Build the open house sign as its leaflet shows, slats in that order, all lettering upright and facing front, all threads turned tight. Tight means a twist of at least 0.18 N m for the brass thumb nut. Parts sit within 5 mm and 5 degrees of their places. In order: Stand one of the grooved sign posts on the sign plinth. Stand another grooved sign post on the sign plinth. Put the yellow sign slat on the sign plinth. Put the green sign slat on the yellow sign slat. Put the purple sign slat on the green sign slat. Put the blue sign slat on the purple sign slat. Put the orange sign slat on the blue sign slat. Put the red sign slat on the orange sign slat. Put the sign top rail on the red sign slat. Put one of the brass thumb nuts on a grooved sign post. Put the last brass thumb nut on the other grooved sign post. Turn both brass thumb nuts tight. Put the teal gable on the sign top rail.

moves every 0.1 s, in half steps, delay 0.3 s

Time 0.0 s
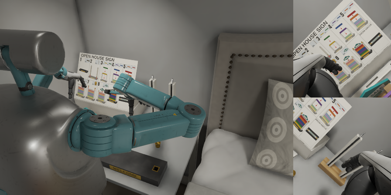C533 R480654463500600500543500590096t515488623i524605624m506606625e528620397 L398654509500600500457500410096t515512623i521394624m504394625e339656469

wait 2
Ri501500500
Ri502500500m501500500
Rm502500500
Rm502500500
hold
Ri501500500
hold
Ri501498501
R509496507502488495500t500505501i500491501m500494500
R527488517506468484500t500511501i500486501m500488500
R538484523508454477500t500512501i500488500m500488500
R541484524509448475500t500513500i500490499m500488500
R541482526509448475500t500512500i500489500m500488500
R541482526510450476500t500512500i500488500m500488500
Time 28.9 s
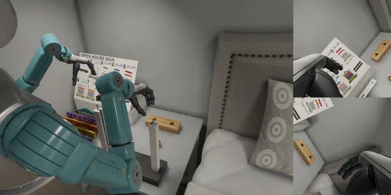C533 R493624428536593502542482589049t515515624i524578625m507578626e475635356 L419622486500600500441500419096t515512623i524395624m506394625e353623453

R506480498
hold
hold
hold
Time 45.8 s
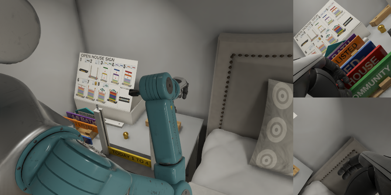C533 R520607406517595527550468580049t515515624i524578625m507578626e506630334 L377705466514594530459533415013t515467624i524439625m507439625e328604435

L500522500
L500514500
hold
hold
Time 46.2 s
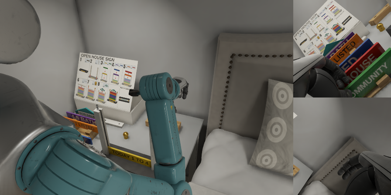C533 R520607406517595527550468580049t515515624i524578625m507578626e506630334 L377709466514594530459533415013t515467624i524439625m507439625e330606435

Lt500499500i500503500m500502500
Lt500496500i500505500m500504500
Li500505500m500504500
Li500506500m500505500
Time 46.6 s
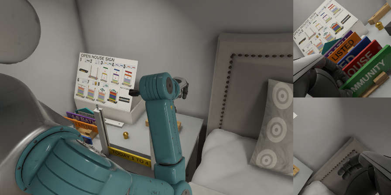C533 R520607406517595527550468580049t515515624i524578625m507578626e506630334 L377710466514594530459533415013t515467624i524439625m507439625e331608435

Lt500502500i500502500m500505500
Lt501496499i499503499m500501499
Lt501489497i499504498m499502498
Lt502484494i499505497m499503497
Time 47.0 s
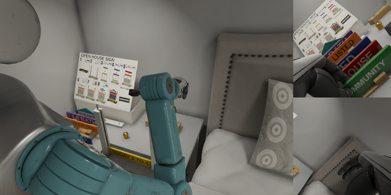C533 R520607406517595527550468580049t515515624i524578625m507578626e506630334 L377710466514594530459533415006t515465624i524444626m507443625e331608435

L500496500t501486495m499505497
L500476500t501486495i498507497m500506497
L501452502t501488496
L501426502
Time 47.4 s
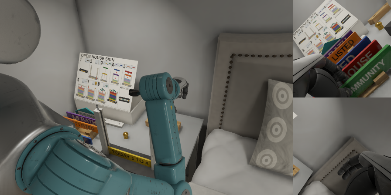C533 R520607406517595527550468580049t515515624i524578625m507578626e506630334 L377710466514594530459533415004t515463624i524444625m506444625e331608435

L501416502
L500444500
L500480500500500500500
L502498499
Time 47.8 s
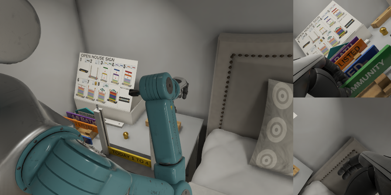C533 R520607406517595527550468580049t515515624i524578625m507578626e506630334 L377696466514594530459533415004t515463624i523445625m507444624e325597436

hold
hold
L535472511498500501500
L573446523496500502500
L592432528494500502500
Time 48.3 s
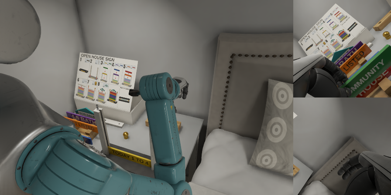C533 R520607406517595527550468580049t515515624i524578625m507578626e506630334 L377694466514594530459533415004t515463624i523445625m507444624e324595436

L590432529494500502500
L590432527496500502500e525492524
L590432527496500502500
L590432529496500502500
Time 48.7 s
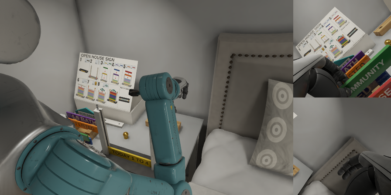C533 R520607406517595527550468580049t515515624i524578625m507578626e506630334 L390685470513595528459530414004t515463624i523445625m507444624e325593438

L590434529494500502500
L592432526
L590432527496500502500
L590432527494500502500
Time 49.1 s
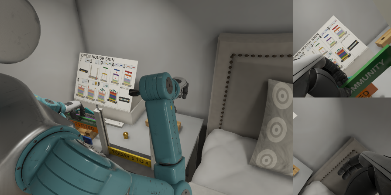C533 R520607406517595527550468580049t515515624i524578625m507578626e506630334 L411669477511596524459527413004t515463624i523445625m507444624e333592445

L591432525494500502500e569494534
L590432512496500502500
L588432493498500501500
L580436464498500501500
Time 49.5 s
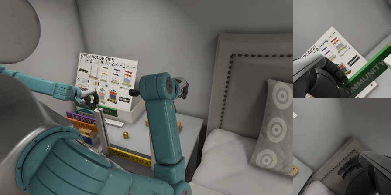C533 R520607406517595527550468580049t515515624i524578625m507578626e506630334 L430655483510597520458523412004t515463624i523445625m507444624e346593451

L570440440498500501500
L557448419e570496512
L550456407
L545460401
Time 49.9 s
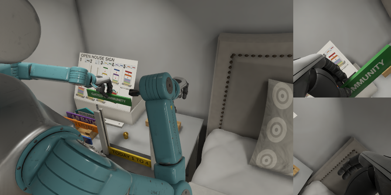C533 R520607406517595527550468580049t515515624i524578625m507578626e506630334 L448641479509598518458520411004t515463624i523445625m507444624e362593456

L543460401
L543458401e592500492
L542462404t500487495i500506498m499505498e597496487
L537480417e585502481
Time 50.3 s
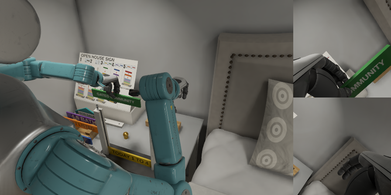C533 R520607406517595527550468580049t515515624i524578625m507578626e506630334 L457632462509598518458520412004t515463624i523445625m507444624e373593457

L527498436e565510479
L516504465
L505504487
hold
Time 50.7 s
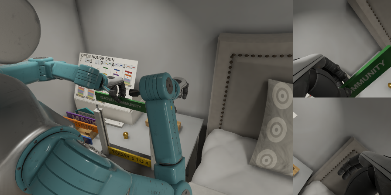C533 R520607406517595527550468580049t515515624i524578625m507578626e506630334 L466625442509598518458520412003t514463624i524445625m506444624e392593454

hold
hold
L498510501498494501500
L498518501496490502500
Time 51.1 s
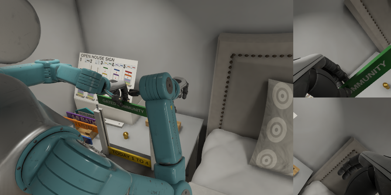C533 R520607406517595527550468580049t515515624i524578625m507578626e506630334 L468626437509598518458520411003t514463623i524445625m506444625e397594452

L498516501498492501500
L500506500
Lt502487496
hold
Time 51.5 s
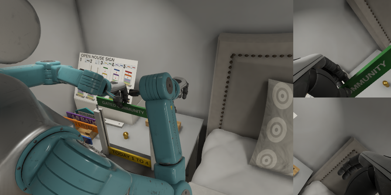C533 R520607406517595527550468580049t515515624i524578625m507578626e506630334 L467629438507598517462519409003t514463623i524445625m506444625e397596451

hold
L500518500
L502536499
L500538500
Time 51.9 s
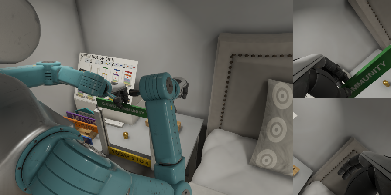C533 R520607406517595527550468580049t515515624i524578625m507578626e506630334 L467629437507598517463519409004t515463624i524445625m506444625e398596451

L500526500
L500514500
hold
hold
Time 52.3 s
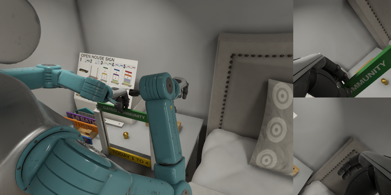C533 R520607406517595527550468580049t515515624i524578625m507578626e506630334 L468635437507598517462519409004t515463624i524445625m506444625e397599450

hold
L500538500e494512496
L500578500e489528489
L498598501e487538486
L500598500e489538483
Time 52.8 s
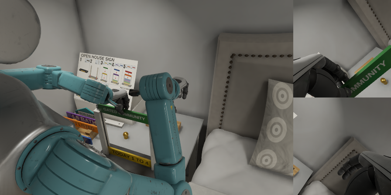C533 R520607406517595527550468580049t515515624i524578625m507578626e506630334 L468637437508598517463519409004t515463624i524445625m506444625e396601450

L500596500e490538482
L500594500e493538479
L500596500e495538478
L500596500e498536475
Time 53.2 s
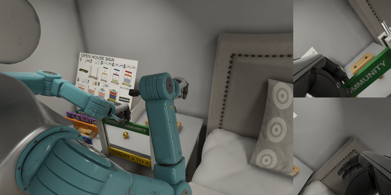C533 R520607406517595527550468580049t515515624i524578625m507578626e506630334 L468655438507598517463519409004t515463624i524445625m506444625e394607447

L498596501e499536472
L499592498e503534471
L499572498e503526477
L500548500t501489497i498504499m500504499
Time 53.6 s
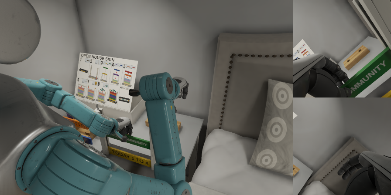C533 R520607406517595527550468580049t515515624i524578625m507578626e506630334 L468675438507598517463519409004t515463624i524445625m506444625e393615443

L500524500t500496499i499501500m500501500
Lt500501500i500499500m500499500
Lt500502500
Lt500502500i501498500m500498500
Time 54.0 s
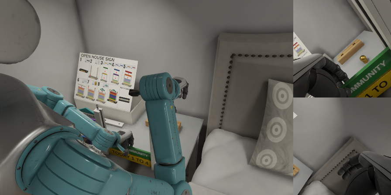C533 R520607406517595527550468580049t515515624i524578625m507578626e506630334 L468691437507598517462519409004t515463624i524445625m506444625e394621437

Lt500502500i500498500m500498500
hold
Li500498500
Lt501501500i500498500m500499500
